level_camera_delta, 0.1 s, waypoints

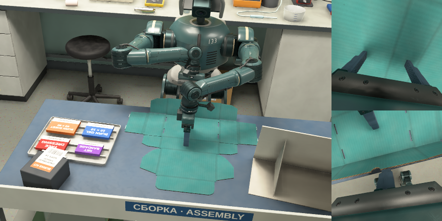R 134 955 1443, -5 94 -32, -99 0 14, 0. L 119 998 1257, 0 100 0, -10 0 -99, 99. Base. Camera 1013, 2 57 82, 100 -3 0

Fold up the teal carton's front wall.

R495496472500495500501 L500509501499502499501 B500500500
